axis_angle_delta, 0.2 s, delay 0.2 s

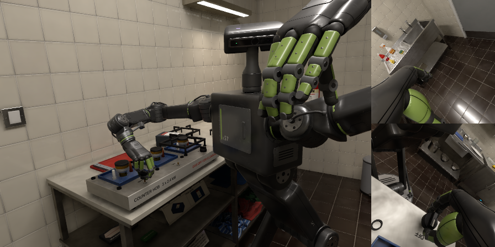R 351 -238 966, 0 -1 -100, -43 90 -1, 28, tips 15 25 125, 24 68 125, 6 68 125, -10 43 56, -22 42 51. L 326 428 1301, 0 0 -100, -100 0 0, 96, tips 15 12 123, 21 -106 124, 4 -106 125, -13 -107 122, -28 -104 102. Base. Camera 598 635 1350, -44 -87 -21, -88 46 -6

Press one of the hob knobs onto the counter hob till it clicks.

right position: 0.1 0.0 -0.7; rotation: 0.04 -0.13 0.99 0.8; gripper: 1.3; thumb: 0.1 1.2 -0.2; index: -0.1 -0.7 -0.1; middle: 0.0 -0.4 -0.1; ring: 0.0 0.0 0.0; little: 0.1 -0.1 0.1
left position: 0.0 0.0 0.0; rotation: 0.20 -0.98 0.00 0.1
base: 0.0 0.0 0.0
